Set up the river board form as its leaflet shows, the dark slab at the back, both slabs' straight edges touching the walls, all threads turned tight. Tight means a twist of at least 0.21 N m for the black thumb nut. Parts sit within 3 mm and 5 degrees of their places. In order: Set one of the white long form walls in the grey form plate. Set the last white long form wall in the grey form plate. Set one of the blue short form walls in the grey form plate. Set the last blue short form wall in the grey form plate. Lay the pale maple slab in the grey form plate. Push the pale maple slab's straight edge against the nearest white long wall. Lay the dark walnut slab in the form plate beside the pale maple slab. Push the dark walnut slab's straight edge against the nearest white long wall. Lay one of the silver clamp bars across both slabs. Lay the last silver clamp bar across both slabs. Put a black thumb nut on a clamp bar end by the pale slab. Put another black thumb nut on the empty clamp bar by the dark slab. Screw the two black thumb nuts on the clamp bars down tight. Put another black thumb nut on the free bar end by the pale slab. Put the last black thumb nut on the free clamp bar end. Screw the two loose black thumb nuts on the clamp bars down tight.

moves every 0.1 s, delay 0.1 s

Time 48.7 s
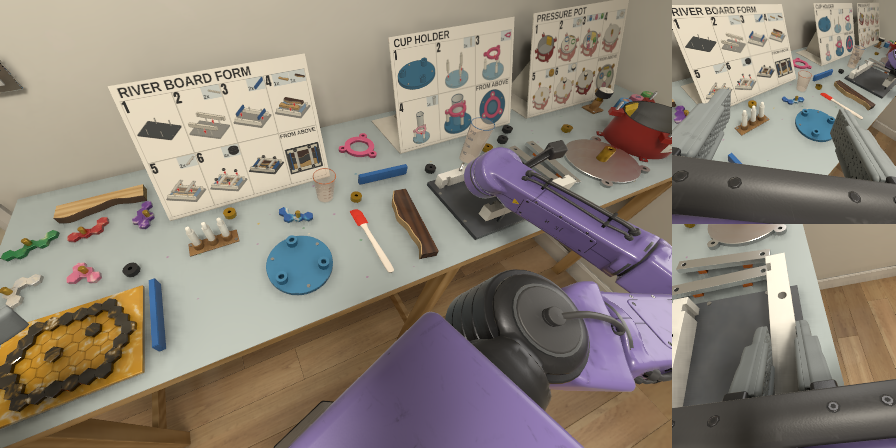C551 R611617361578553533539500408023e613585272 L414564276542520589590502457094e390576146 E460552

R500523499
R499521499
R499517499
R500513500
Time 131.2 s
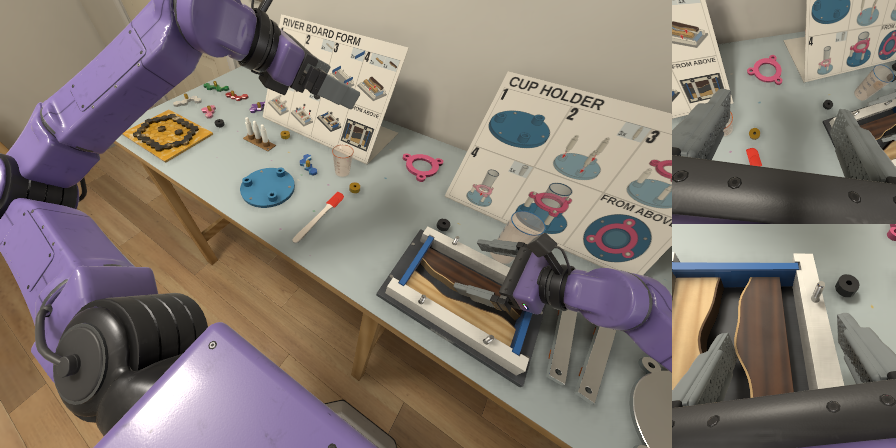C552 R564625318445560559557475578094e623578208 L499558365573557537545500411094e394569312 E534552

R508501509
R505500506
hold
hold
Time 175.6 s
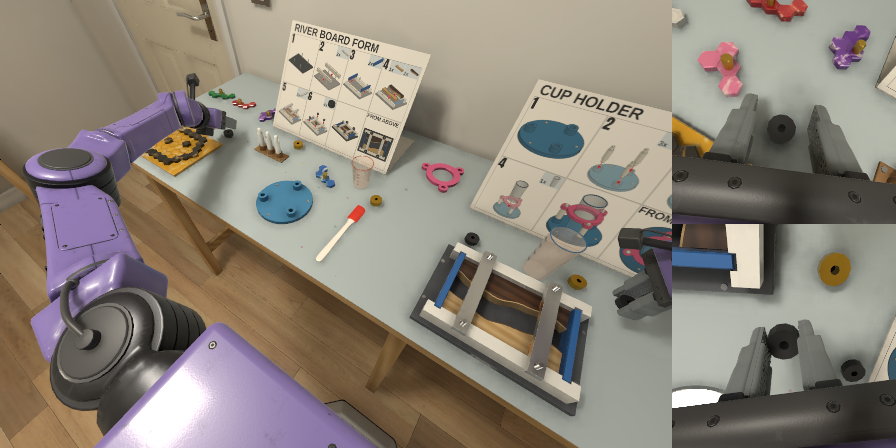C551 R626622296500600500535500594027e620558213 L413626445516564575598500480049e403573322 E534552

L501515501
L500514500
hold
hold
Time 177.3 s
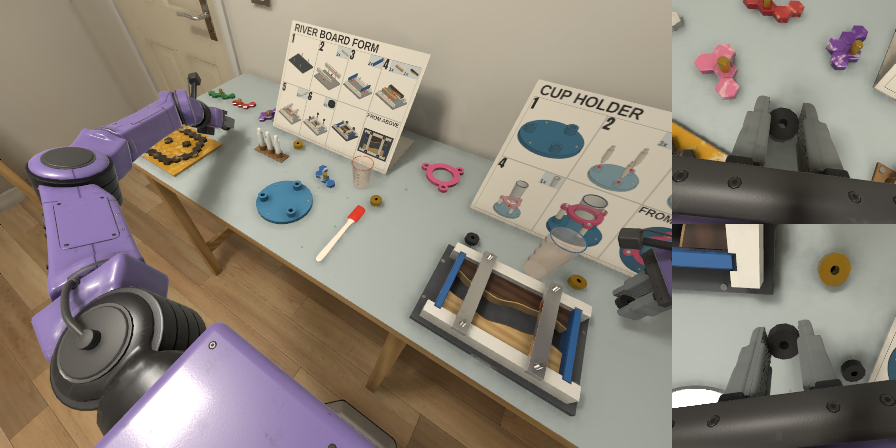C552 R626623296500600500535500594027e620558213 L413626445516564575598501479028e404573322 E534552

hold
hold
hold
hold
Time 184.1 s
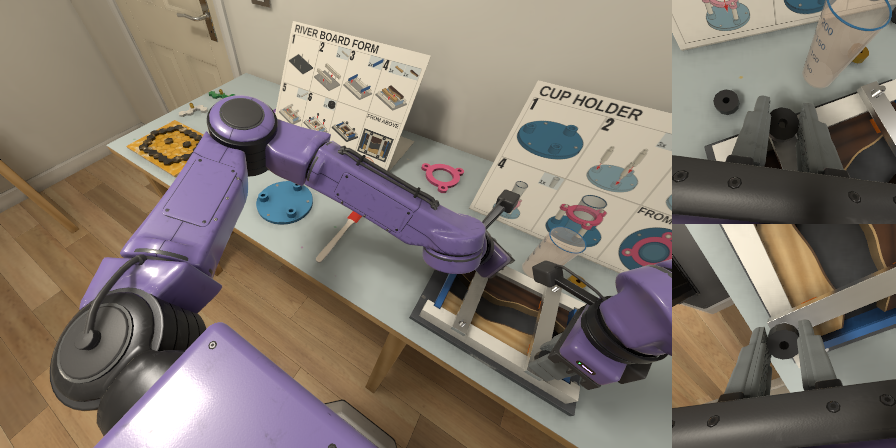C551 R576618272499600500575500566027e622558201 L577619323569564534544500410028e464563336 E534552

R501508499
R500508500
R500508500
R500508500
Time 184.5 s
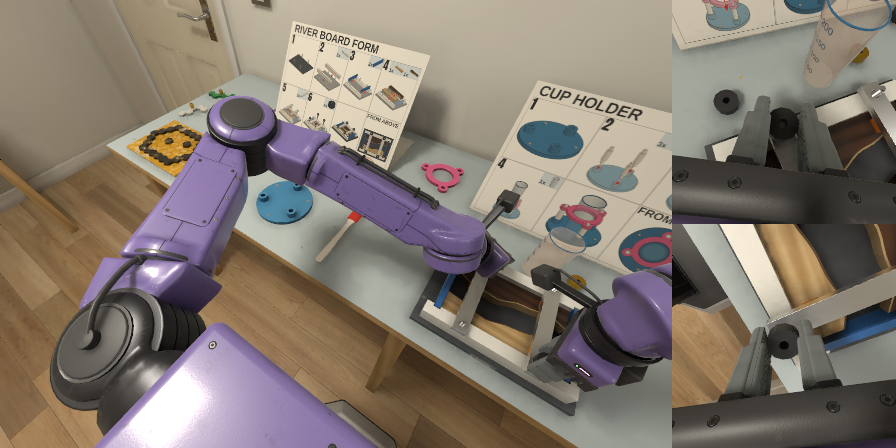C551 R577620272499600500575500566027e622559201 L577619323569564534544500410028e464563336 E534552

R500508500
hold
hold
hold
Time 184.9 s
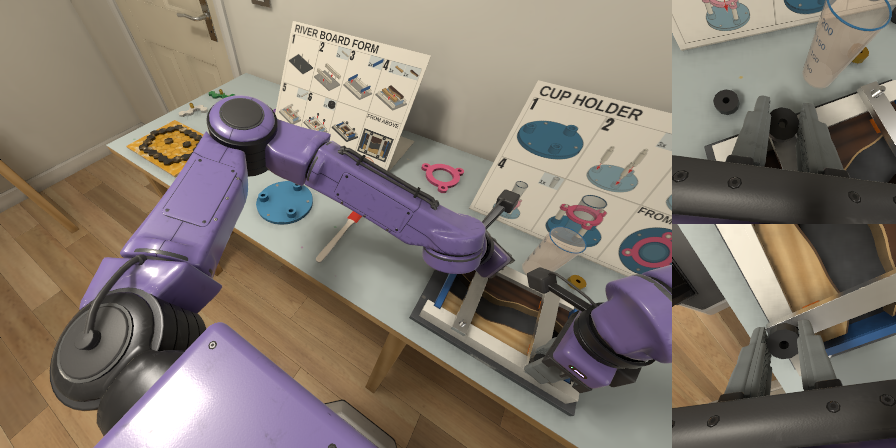C551 R577622272500600501575500566027e622559201 L577619323569564534544500410028e464563336 E534552

R500503500499500500512 L500502500500501501512
hold
hold
L500499500500500500500
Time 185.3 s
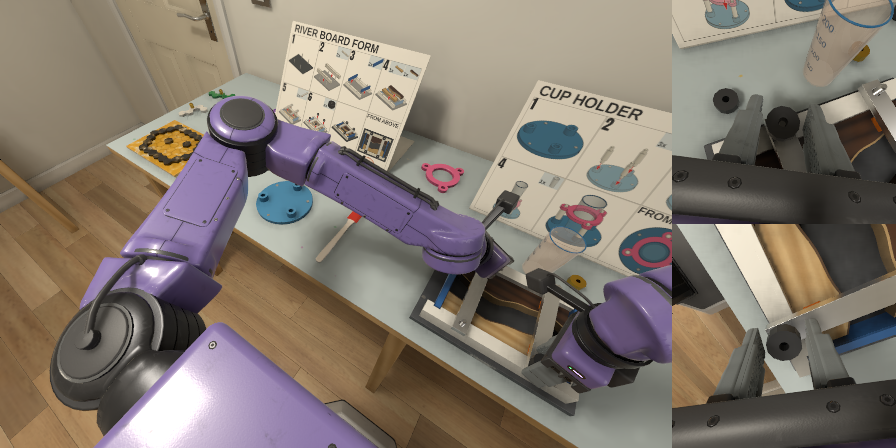C551 R577622272500600500575500566039e622559201 L577620323569564534543501410040e464563336 E534552

L499500499499500501500
R500498500500501500500 L499501500497500506500
R501498500500502499500 L500503500494500512500
L500503500491500518500
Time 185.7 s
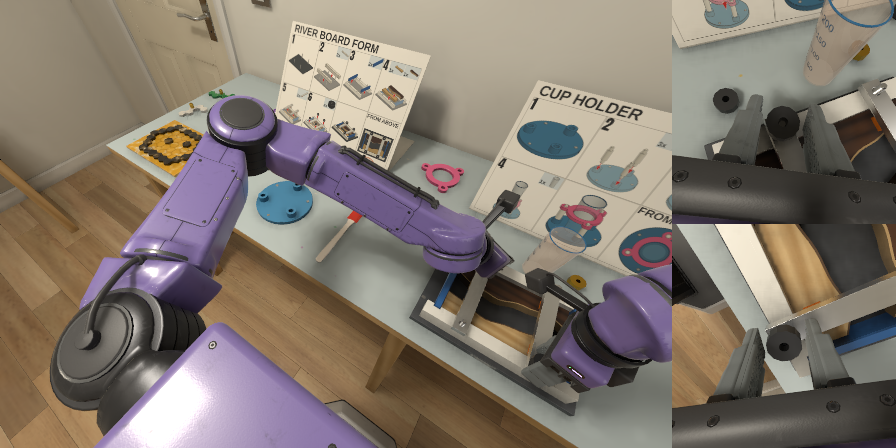C551 R577622272500600500575500566039e622559202 L577620323568565533543501410040e464562336 E534552

L499503499490500521500
L498502498489500522500
L498502498489501522500
L497502498489501522500
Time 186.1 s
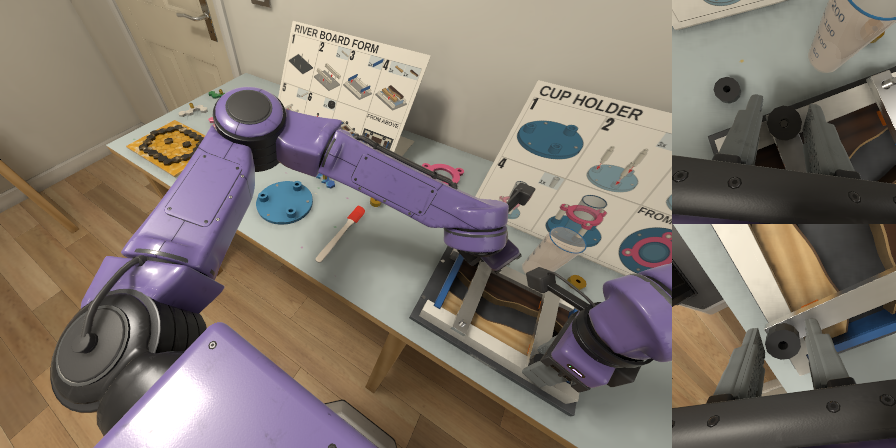C551 R577622272500600500576500565039e622559202 L576621323554580527543501410040e469558334 E534552

L497502498489501522500
L497502497489500522500
L497501497489500522500
L497501497489500522500
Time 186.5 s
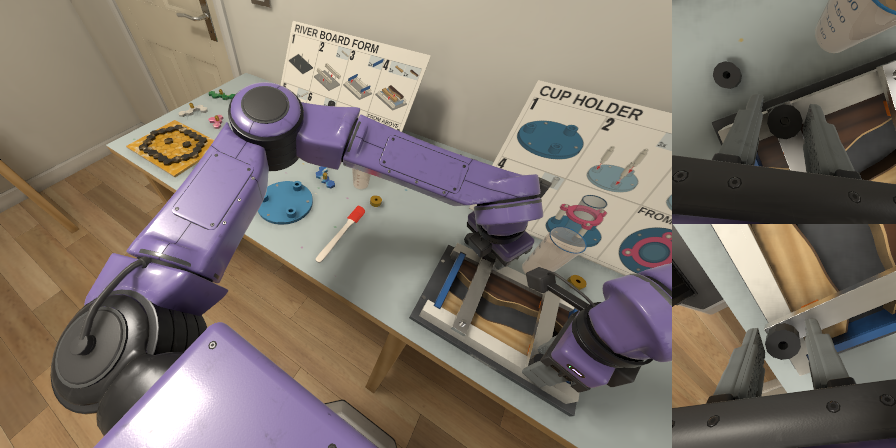C551 R577622272501600500576500565039e622559202 L576622322535592517543500409040e476556331 E534552

L497501498489501522500
L497501498489501522500
L497500498490501520500
L498499498493500515500
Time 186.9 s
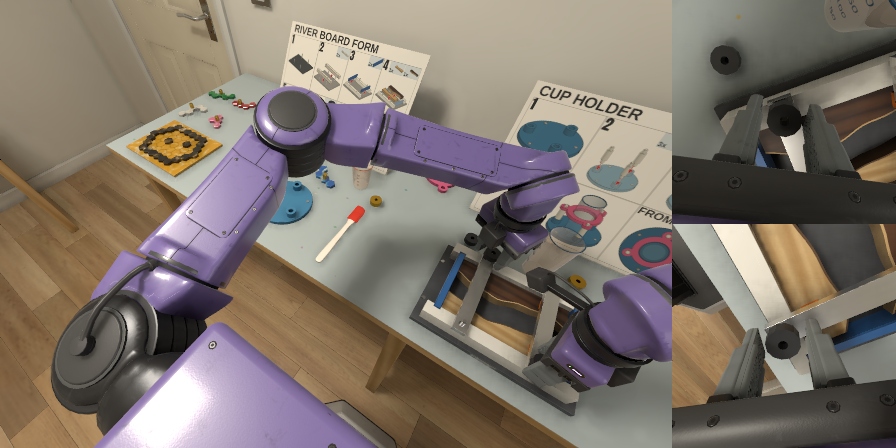C551 R577622272501600500576500565039e622559202 L575622322516598507542500409040e485555326 E534552

L499499499496500509500
hold
hold
hold
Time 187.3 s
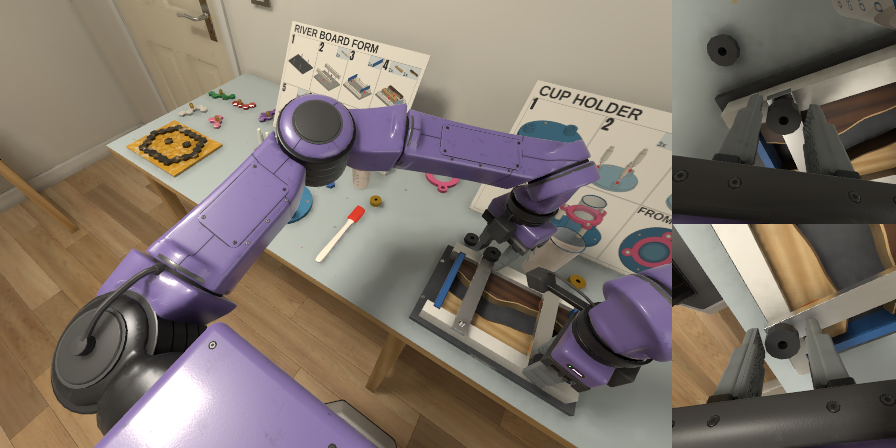C551 R577622272500600500576500565039e622559202 L574622321500600500542500409040e491555322 E534552

hold
R500500500500481500500e500502500 L500500499500481500500
R500500500500461500500 L500500499500461500500
R499500500499444500500 L500500499500444500500
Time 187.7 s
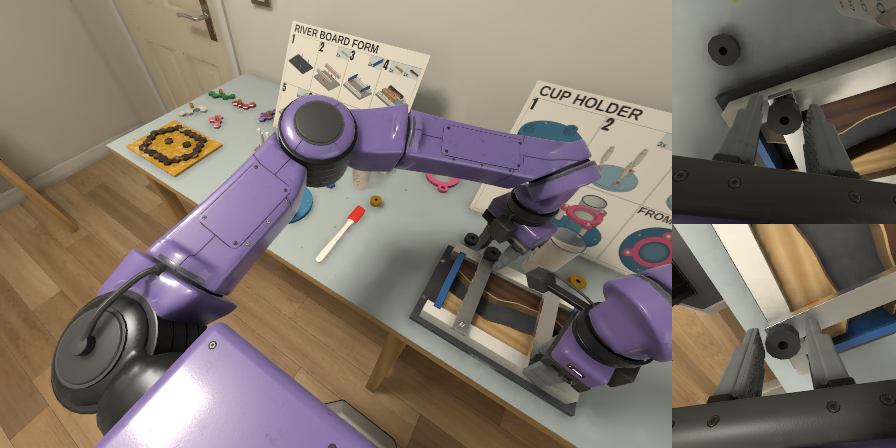C551 R577622272500600500575500567039e622559202 L574622321499600500544500410040e491555322 E534552

R499500500499436500500 L500500500500436500500
R499500500500434500500 L500500500500433500500
R500500500500433500500 L500500501500432500500
R500500500500432500500 L500500500500432500500
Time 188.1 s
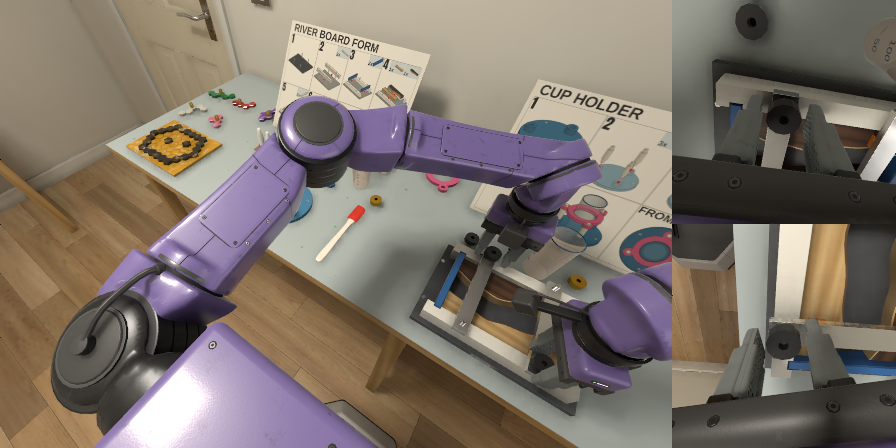C551 R577622272501600500525500597039e622557202 L574622321500600499587500450040e491556322 E534552

R500500500500432500500 L500500500500432500500
R500500500500432500500e499496499 L500500500500432500500
R500500500500432500500 L500501500500432500500
R500500500500432500500 L500501500500432500500
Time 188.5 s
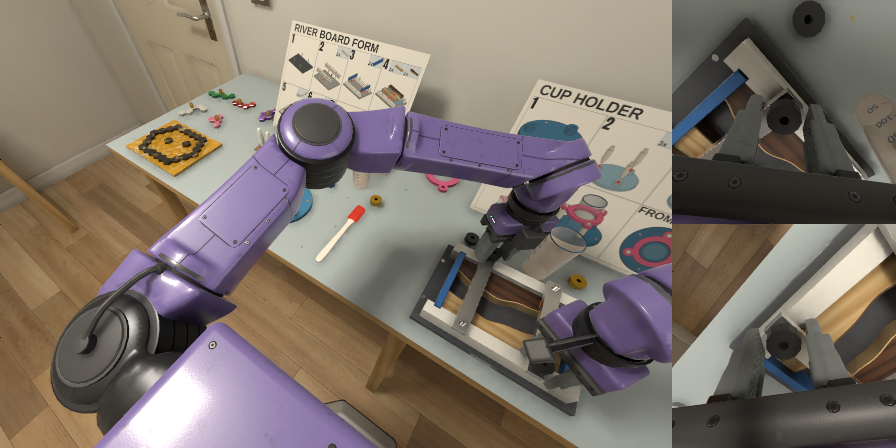C551 R577622272501600500465500594039e621555202 L574621321500600499600500509040e491557323 E534552

R500500500500435500500 L500501500500435500500
R500500500500451500500 L500500500500451500500
hold
hold
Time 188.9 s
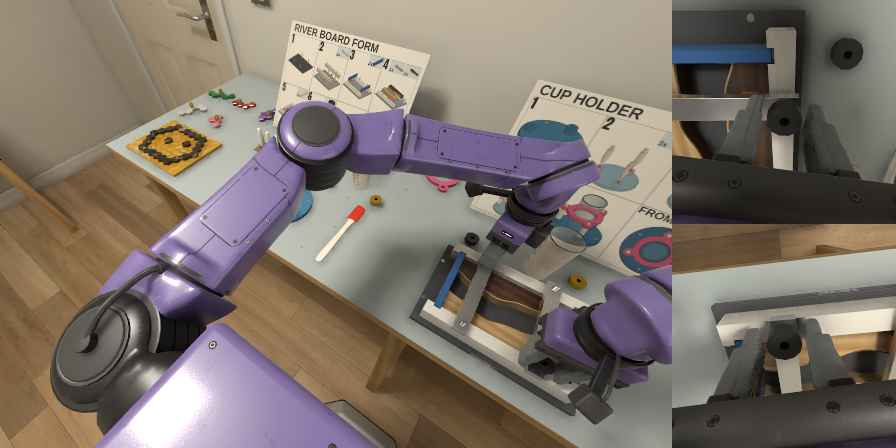C551 R577622272500600501414500550039e621554201 L574622321500600500571500570040e491558323 E534552

R500500500500495500461 L500500500500495500461
hold
hold
hold
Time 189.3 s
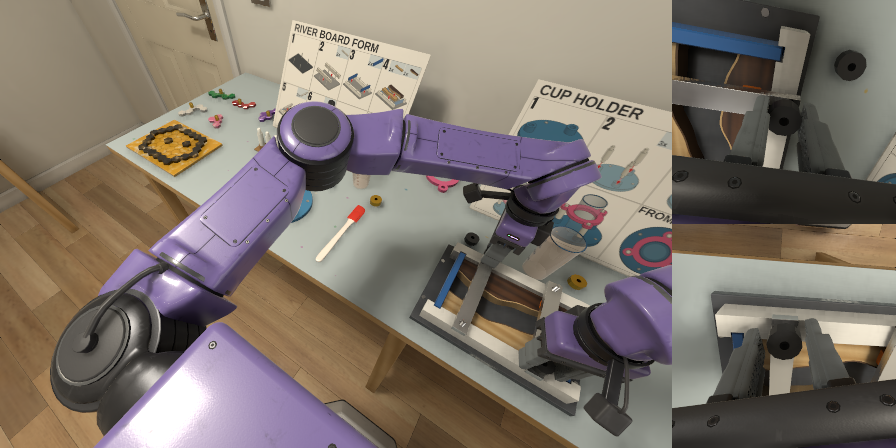C551 R577622272500600501406500534039e621553201 L575622321500600500558500582029e491558323 E534552

hold
hold
hold
hold
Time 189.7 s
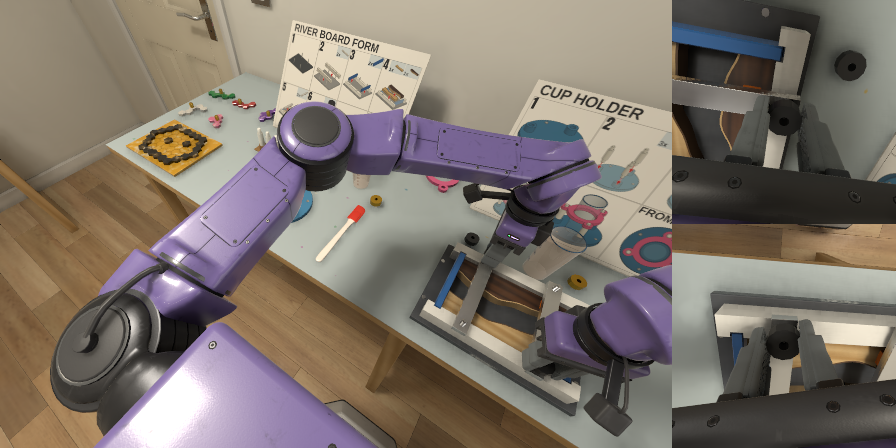C551 R577622272500600501406500534028e621553201 L575622321501600500557500582029e491558323 E534552

R500500499499504500500 L499500500500504500500
R500500499499522500500 L499500500500522500500
R500500499500544500500 L499500500500544500500
R500500499500563500500e501507502 L499500500500563500500
R500500499500573500500 L499500500500573500500
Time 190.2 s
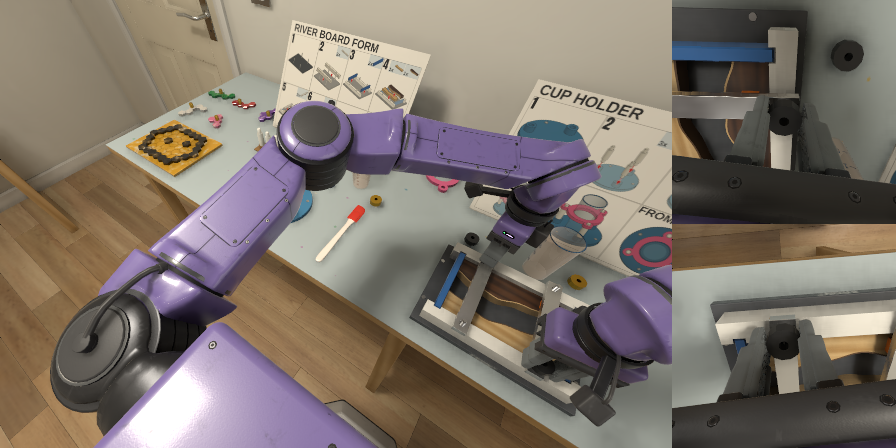C552 R577622272500600501416500554028e621554201 L574622321501600500575500566029e491558323 E534552

R500500499499577500500 L499500500500577500500
R500500499500578500500 L500500500500578500500
R500500499500578500500 L500500500500579500500
R500500500500578500500e502511502 L500500500500579500500
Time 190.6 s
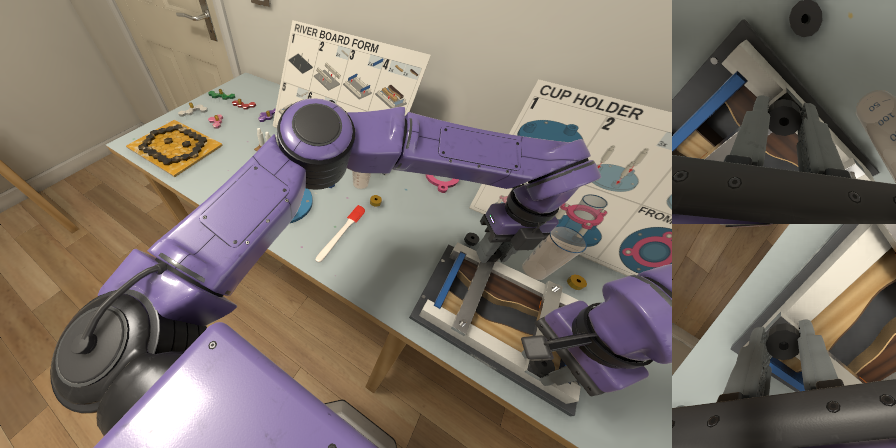C552 R577622272501600500478500598028e621556201 L574622321500600499600500495029e491557323 E534552

R500500500500578500500 L500500500500579500500
R500500500500579500500 L500500500500578500500
R500500500500579500500 L500500500500578500500
R500500500500579500500 L500500500500578500500
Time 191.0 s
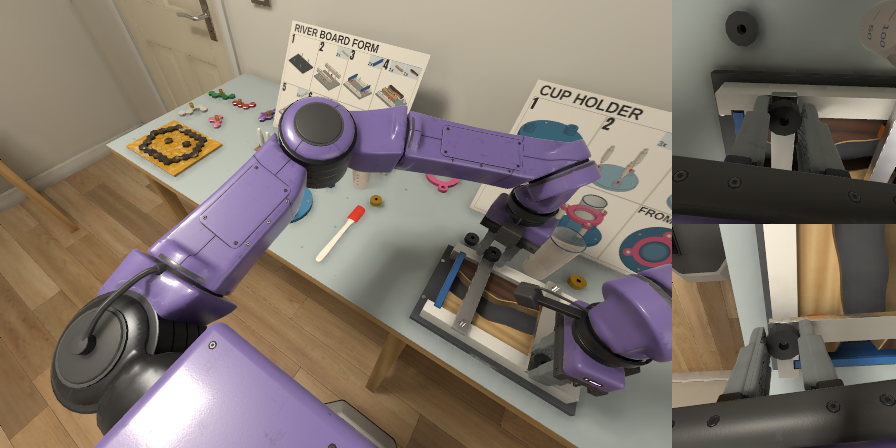C551 R577622272501600500555500584028e622559202 L574622321500600499566500425029e491556322 E534552

R500500500500578500500 L500500500500579500500
R500500500500578500500 L500500500500579500500
R500500500500578500500 L500500500500579500500
R500500501500578500500e502511500 L500500500500578500500
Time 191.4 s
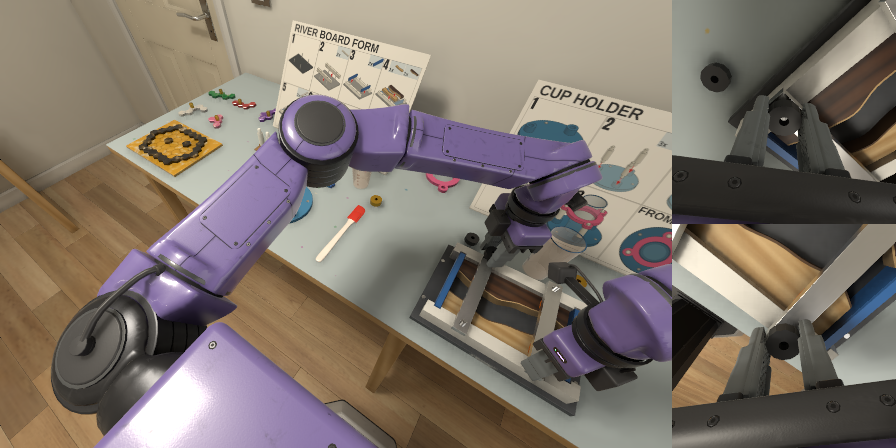C551 R577622271500600499598500519028e622561202 L574622321499600500492500400029e492555322 E534552

R500500501500579500500 L500500500500578500500
R500500501500579500500 L500500500500578500500
R500500501500579500500 L500500500500579500500
R500500501500578500500 L500500499500579500500
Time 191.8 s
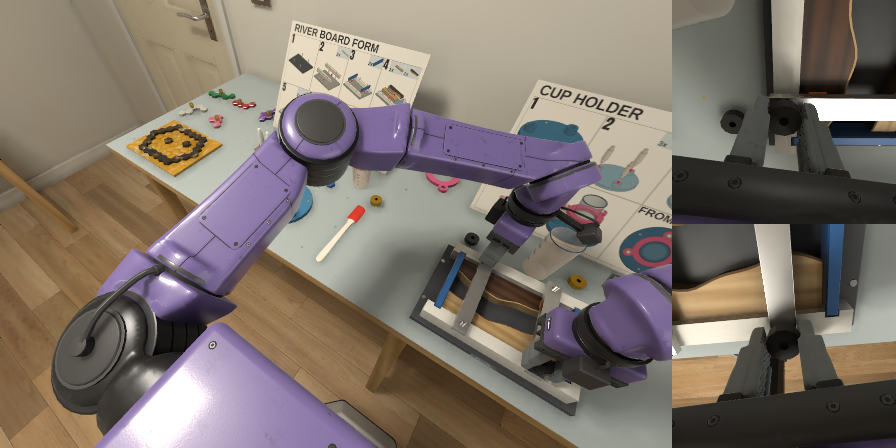C551 R576622271500600499582500442028e623564202 L574622322499600500423500436029e492555322 E534552

R501500501500578500500 L500500499500579500500
R501500500500578500500 L500500499500578500500
R501500500500578500500e501512499 L500500499500578500500
R501500500500575500500 L500500499500575500500
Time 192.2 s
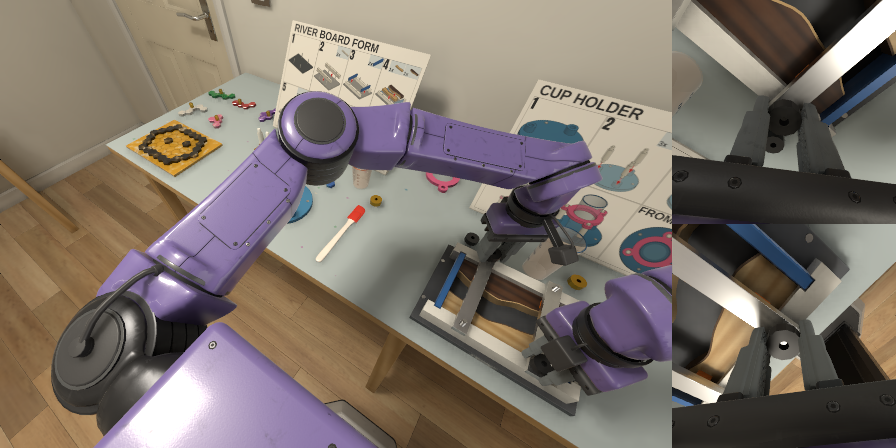C551 R576622272499600500525500403028e623566202 L575622322500600501400500502029e492554321 E534552

R501500500500557500500 L500500499500556500500
L499500499500535500500
hold
hold
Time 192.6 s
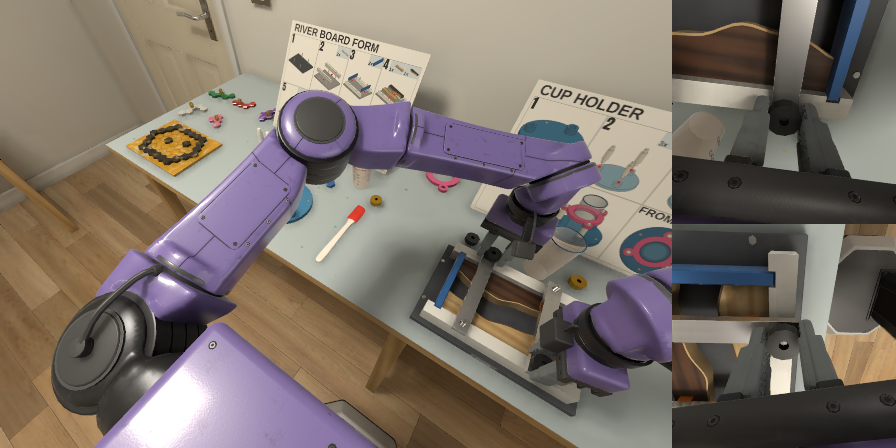C552 R576622272499600500460500408028e623569201 L575622321500600501423500563029e492554321 E534552

hold
hold
hold
R501500500500500499510 L499500499500499500510
hold
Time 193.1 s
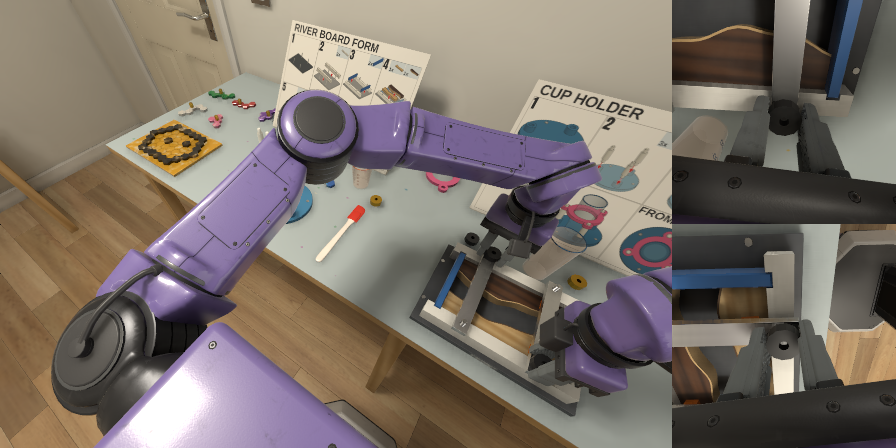C552 R576622272499600500457500410028e623569201 L575622321500600501425500566029e491554321 E534552

L500500500
hold
R499500500500496500500 L500500501500496500500
R499500500500479500500 L500500500500479500500
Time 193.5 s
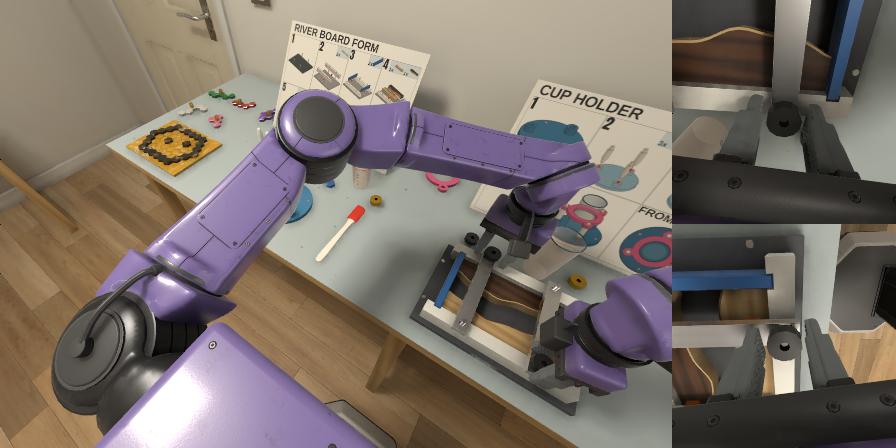C551 R577622272500600500457500410038e623569202 L574622321500600501424500565039e491554321 E534552

R499500500500458500500 L500500500500458500500
R500500500500440500500 L500500500500441500500
R500500500500431500500 L500500500500431500500
R500500500500428500500e500494499 L500500500500428500500
